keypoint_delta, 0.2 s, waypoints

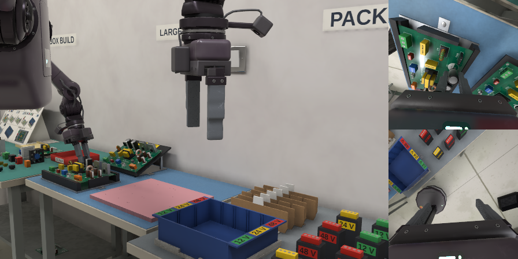R 13 87 597, 0 100 0, 24 0 -97, 110. L -420 359 1521, 29 93 -24, 50 7 86, 24. Base. Camera 409, 0 16 99, 100 0 0

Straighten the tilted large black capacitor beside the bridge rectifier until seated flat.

R500500500500500500500500500 L500499500497500495503501505 B500500500
